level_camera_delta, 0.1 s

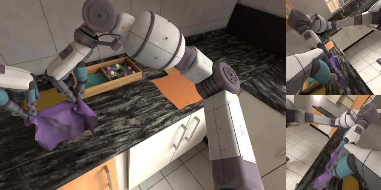R -188 366 358, 0 100 0, -85 0 -53, 0, tips 22 48 154, 25 67 156, 9 56 79. L -293 367 291, -1 100 1, -85 0 -53, 0, tips 22 -47 154, 26 -65 155, 8 -55 78. Base. Camera 662, 5 70 72, 100 -7 0

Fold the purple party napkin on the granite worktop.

R500500500t502521493i504479492m500500500 L500500500t501480493i503522492m500500500 B500500500
